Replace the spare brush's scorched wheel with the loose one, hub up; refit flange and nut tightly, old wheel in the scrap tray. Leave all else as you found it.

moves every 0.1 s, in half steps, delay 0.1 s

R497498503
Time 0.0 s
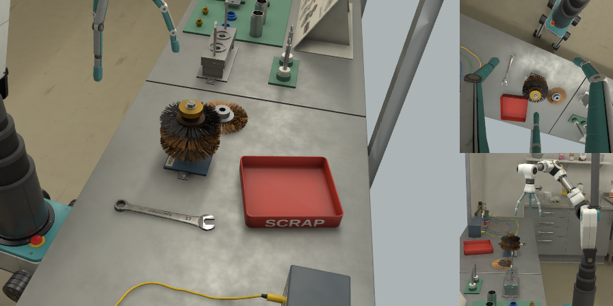C543 R460619448500600500531500595175t500404700i583548700m417548700e397547385

B505500500
B518500500
B534500500
B544500500
B544500500
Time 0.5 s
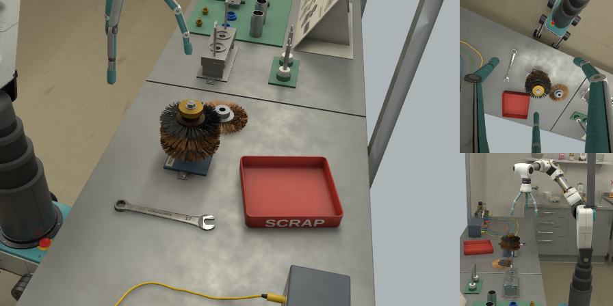C543 R470619445500600500531500595175t500404700i583548700m417548700e404547383

B535500500
B520500500
hold
R493496505
hold
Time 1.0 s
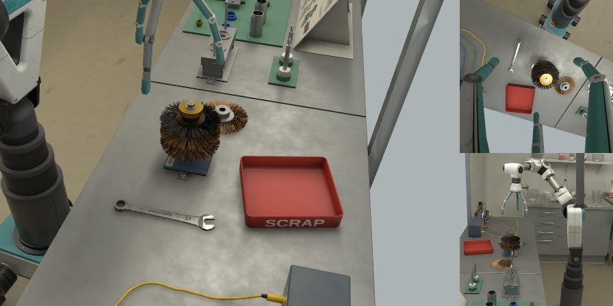C543 R482619441500600500531500595175t500404700i583548700m417548700e419547378

hold
hold
hold
R498498499500494500500
R501500477497464500500t500506500i495497500m505497500
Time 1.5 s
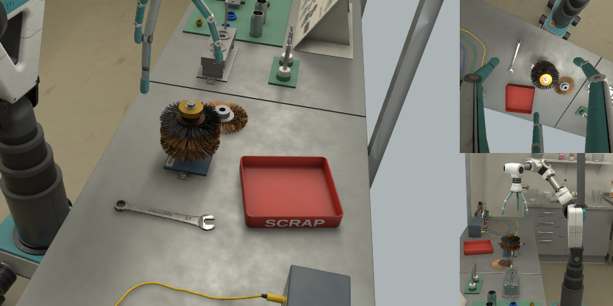C543 R482619441500600500531500595175t500404700i583548700m417548700e418547378

R500506453496428499500t500512500i490494500m510494500
R500524438494398501500t500511500i490494500m510494500
R498542436493382499500t500511500i491495500m509495500
R499562442493374499500t500511500i490495500m510495500e500564443
R499572450493372496500t500511500i491495500m509495500e497566443
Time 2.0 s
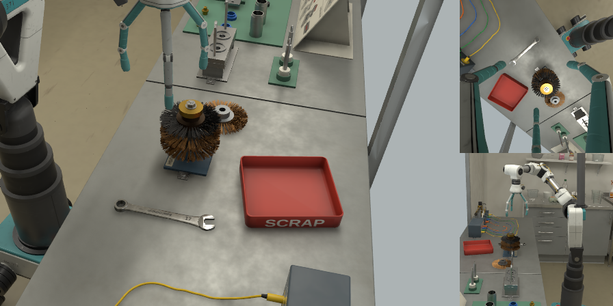C543 R482624431501600498476503597146t500421700i569540700m431540700e419554371

R499578458494370495500t500511500i491495500m509494500e492566444
R498580462494370495500t500511500i491494500m509494500
R498582462495370493500t500511500i490494500m510495500
R498584462496370492500t500511500i490494500m510495500
R498584462498370493500t500511500i490495500m510494500e470580442
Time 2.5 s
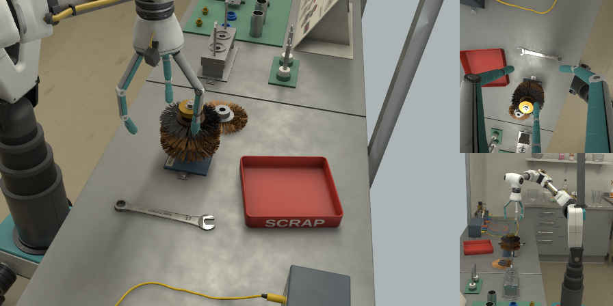C543 R482642421508600498406508532105t500442700i551529700m449530700e417570357

R498586462499370492500t500511500i490494500m510494500
R498584462499370492500t500512500i490494500m510494500
R499584463502370491500t500512500i490494500m510494500
R500584462504370493500t500512500i489494500m510494500e462580458
R500586462504370493500t500512500i489494500m511494500
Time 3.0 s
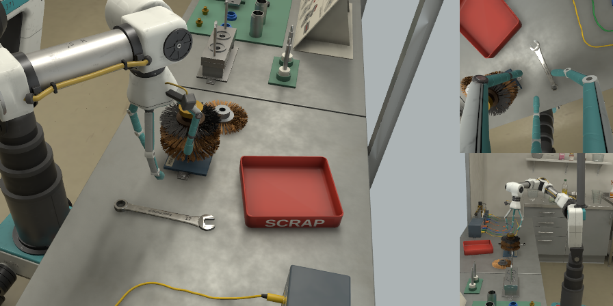C543 R483658414511599506412513454070t500460700i537521700m463521700e411584349

R502586460505370494500t500513500i489494500m511494500
R502584463504376495500t500506500i495497500m509495500
R502580473503404497500t500504500i495497500
R500570484503436497500t500504499i495497499m504498499e498538493
R499548494t500509498i490494497m508495497
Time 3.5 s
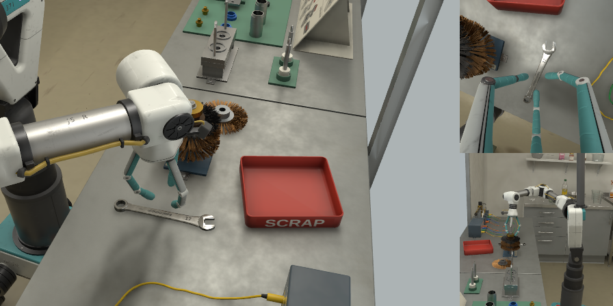C543 R483676407504599517476517404039t500475700i523513700m478513700e408599344

Rt500499500i499499500m500499500
Rt500496501m498501501
hold
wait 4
R498496506
hold
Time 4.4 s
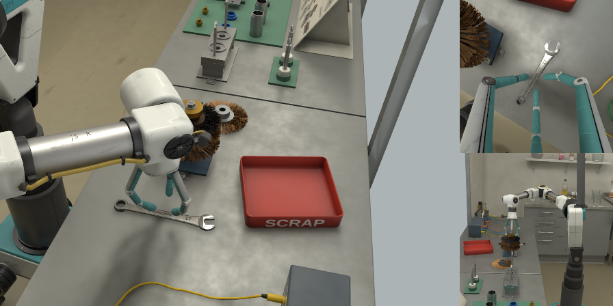C543 R483680407503598517482518403037t500475700i522512700m479512699e408600344

hold
R497496503
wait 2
R497522503
R495544503
R495554503
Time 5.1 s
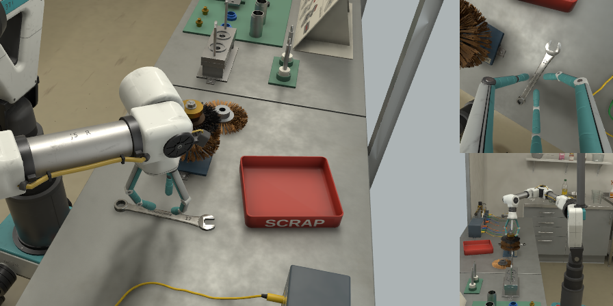C543 R482681407503598517482518403037t500475700i522512700m479512699e408601343

R497546503
R497534503
R500524503
R499514502
hold
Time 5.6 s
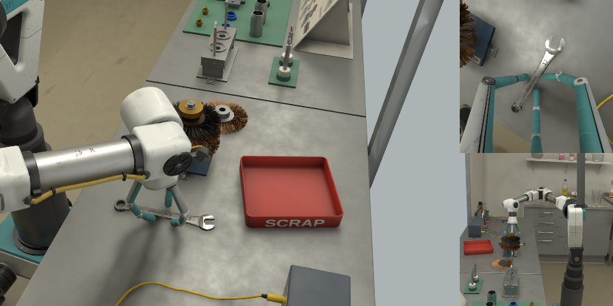C543 R482689407503598517482518403037t500475700i522512700m479512699e408604343

hold
Rt500503500i498500501m502500501
Rt500505500i496499501m504499501
Rt500505500
R499504504t500505500i495498500m504498500
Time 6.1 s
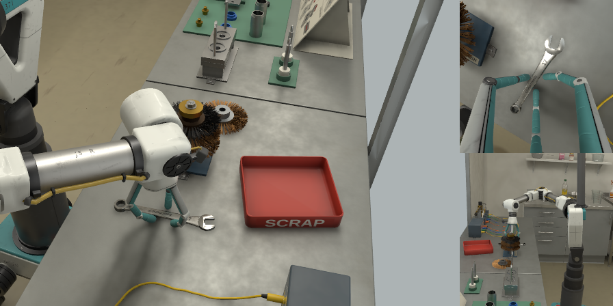C543 R482689407504598517482517403033t500478700i520511700m480511699e408604343

Rt500505500i495498500m505498500
Rt500505500i495498500
Rt500501500i496498500m504499500
Ri496498500m504498500
Ri496498500
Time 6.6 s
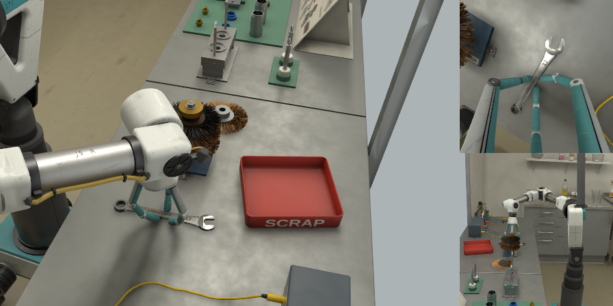C543 R482689407504598517482518403020t500483700i514508699m486508699e409604343

Ri496498500m504498500
Ri496498500
Ri496498500m504498500
Ri496498500
R497502503i496498500m504498500
Ri496497500m504497500
Ri496497500m504497500
Ri496497500m504497500
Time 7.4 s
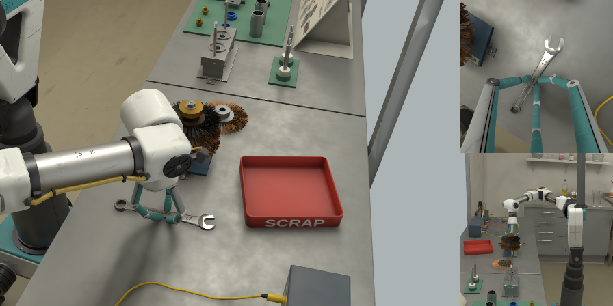C543 R482689407504598517482518403011t500482700i508505700m493505700e408604343

Ri495497500m505497500
Ri495497500m505497500
Rt500507498i494496497m506496497
Rt500511497i489493495m511493495
Rt500511497i488493494m512492494
R497500503t500512496i487492494m513492494
Rt500513496i486491493m514491493
Rt500514496i485490493m515490493
Rt500515495i484490492m516490492
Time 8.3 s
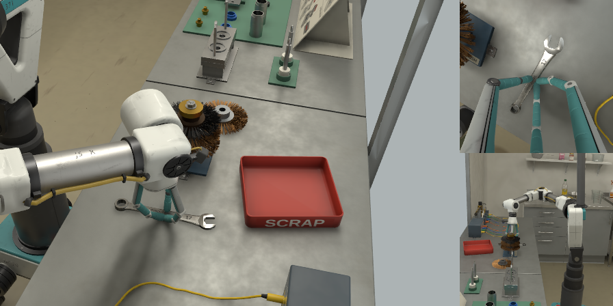C543 R482689407504598518482518403005t500484699i504504699m496503699e408604343

Rt500516495i482489492m518489492
Rt500517495i481488491m519488491
Rt500518494i480487490m520487490
Rt500519493i478487489m521487489
Rt500520493i477486488m523486488
Rt500521492i476485487m524485487
Rt500522492i475484486m525484486
R497492503t500523491i474484485m526484485
R497480503t500524491i472483485m528483485
R498464506499494502500t500525491i471482484m529482484
R494448511500486500500t500526490i470481483m530481483
R490434518500478500500t500527489i469481482m531481482
R488422524500470500500t500528489i468480481m532480481e502472504
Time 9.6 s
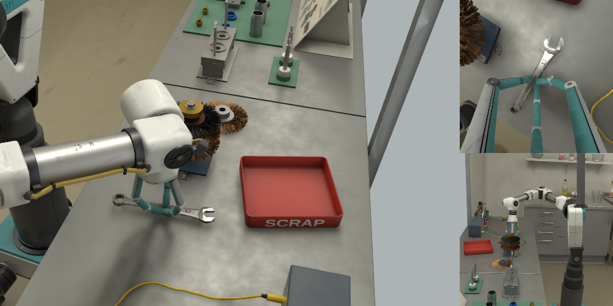C543 R481683408502598518488518402004t500484699i504504699m497503699e408602344

R487408528500464500500e505464507
R486396533500458500500e510458510
R481386539500452500500
R478378546501448498500
R470384558501446498500
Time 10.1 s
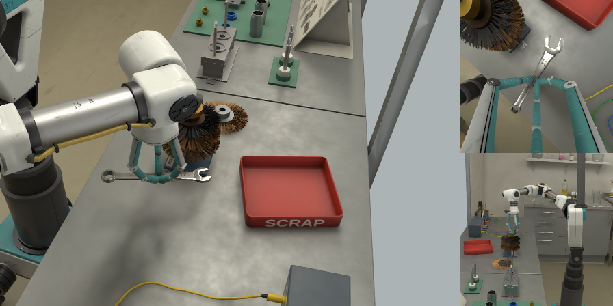C543 R478663415497598518517518403004t500484699i504504699m497503699e411594346

R464396572500446500500
R458422582502448501500
R456454585502454501500e535472526
R466480576502464501500
R485496563500476500500
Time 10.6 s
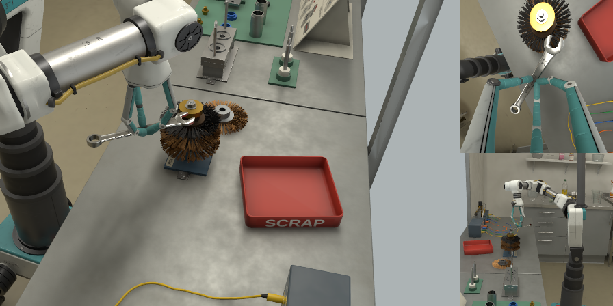C543 R471649428492598517546518413004t500484699i504504699m497503699e417588350

R500500544
hold
R503500513
hold
hold
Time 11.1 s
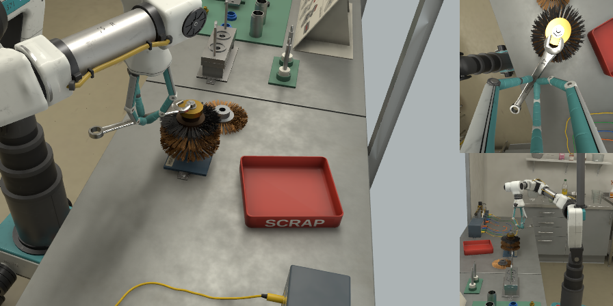C543 R470649435491598516553518417004t500484699i504504699m497503699e422586354

hold
R502500504500498500500t500530488i466479480m534479480
R505502504500496500500t500531487i465478478m535479478
R509504508m535478478
R511502512
R511500515500498500500
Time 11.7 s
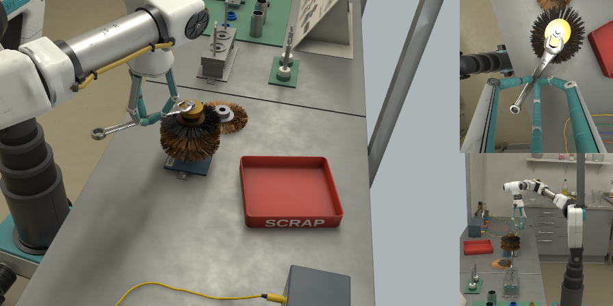C543 R472650435490598516554519418004t500484699i504504699m497503699e423586354

R509500515
hold
hold
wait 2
R502498507
R504498508
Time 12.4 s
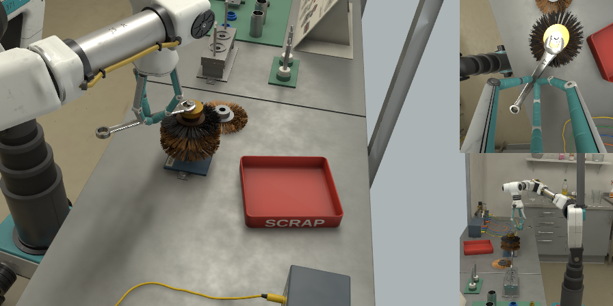C543 R473650437490598516555519418004t500484699i504504699m497503699e426586356

R505498509
R505498509
hold
R501498506
hold
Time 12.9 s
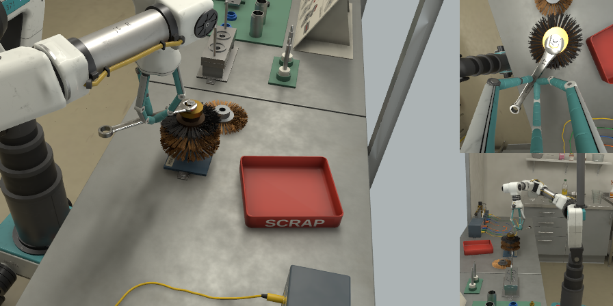C543 R474650438490598516555519418004t500484699i504504699m497503699e427586357

hold
R501498506
R502498507
R505498507495496496500
R506498502492494494500
R507498498491490492500
R509498495492486494500
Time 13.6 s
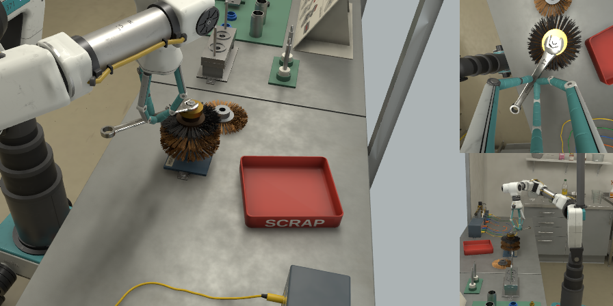C543 R475651438491599514556517419004t500484699i504504699m497503699e428586358

R513498490494480495500
R519498487497474497500
R527498483497466497500
R531498481498458499500e511504506
R536498481498452499500
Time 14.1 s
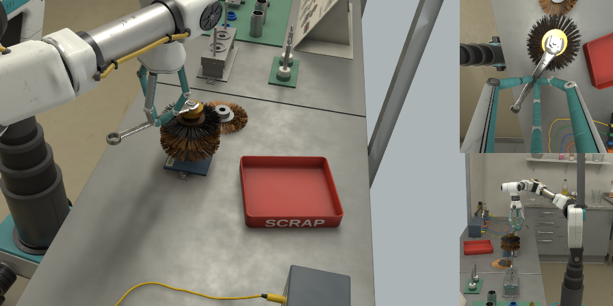C543 R477651436492599510568513428005t500484699i503504699m497503699e430586359

R540496483498446499500
R543498486500444500500
R546496488502442501500
R545496493502442504500
R541496497502444504500
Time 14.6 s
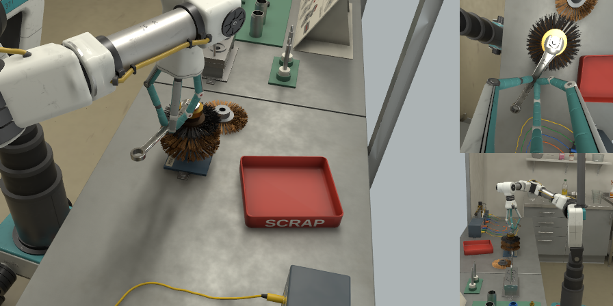C543 R486651432488599507591514460005t500484699i504504699m497504699e436588363

R530498501500460503500
hold
hold
R500496503
hold
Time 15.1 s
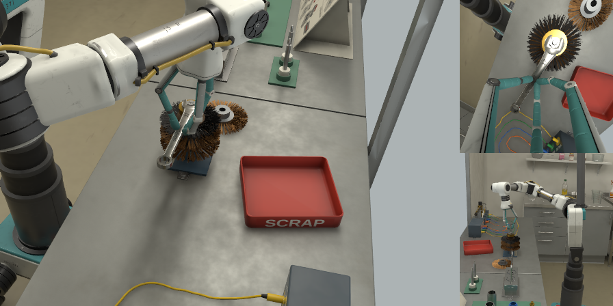C543 R490651431485599504597516480004t500484699i503504699m497504699e439589366

hold
R494496501502504501500
R493496496502508501500
R493496489500508503500
R495494481500506503500
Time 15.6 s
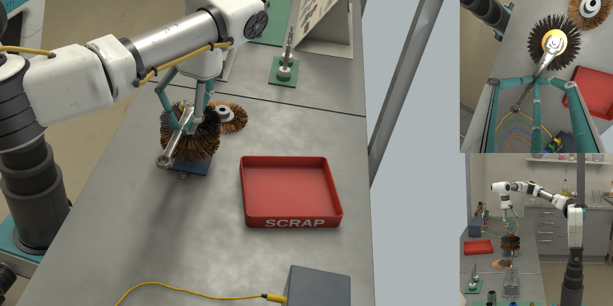C543 R490651431484599505596516478004t500484699i504504699m497504699e439589365

R497492472502502504500
R498492462502504504500e478500479
R488494446500526503500
R473498432499552502500
R462516417500582500500
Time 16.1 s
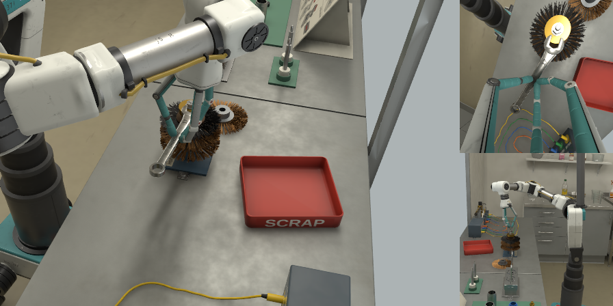C543 R489650423483598507594519470004t500484699i504504699m497504699e435589362

R456540412500602500500
R460576426500614500500e393544428
R471602447499618502500e408546442
R480614471499616502500e423546455
R487612487500608500500e441542467
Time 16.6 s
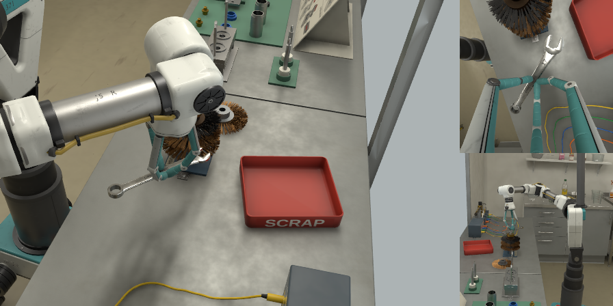C543 R482663409491598517551519416004t500484699i504504699m497504699e416595348

R491604495500598500500e455538476
R491592498500586500500
R493578499500568500500
R494564501500552500500
R496550502500532500500
